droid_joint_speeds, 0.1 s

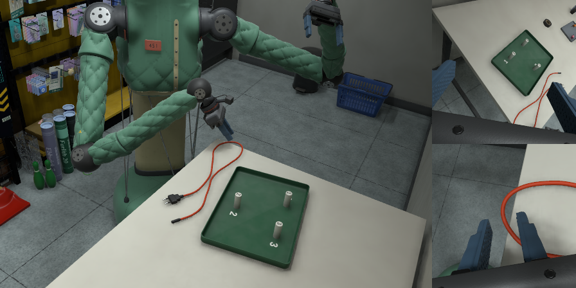R joints 42 11 -61 127 -137 92 15, 505 223 36, 18 56 -81, 95 -30 0, 30. L joints 22 65 32 135 80 -99 -137, 528 503 419, 80 -14 -58, 1 -97 25, 110. Torso joints 580. Camera 1735 -109 850, -81 19 -56, 18 98 7

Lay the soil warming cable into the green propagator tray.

[0.00, 0.00, -0.02, -0.05, 0.04, -0.05, -0.09, 0.72, 0.00, 0.00, 0.00, 0.00, 0.00, 0.00, 0.00, 0.00, 0.000]
